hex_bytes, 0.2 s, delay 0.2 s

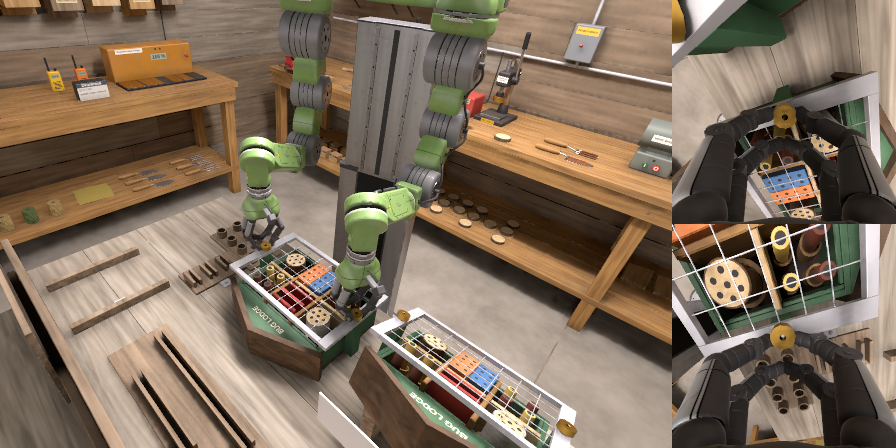R -157 644 818, 0 100 0, -86 1 -52, 19, tips 16 -18 146, 18 17 146, -18 5 142, -18 -5 142. L 84 642 591, 0 100 -1, -90 0 -43, 20, tips 20 18 146, 18 -17 146, -18 -5 142, -18 5 142. Base. Camera 1581, 4 57 82, 100 -7 0

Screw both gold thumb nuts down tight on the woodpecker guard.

7FF7FE7FA800800800D207F87C281180684281480082980E8007D780E8048037FF800800800D1280783180E7FA7BE8158007D780F80082980F800800800
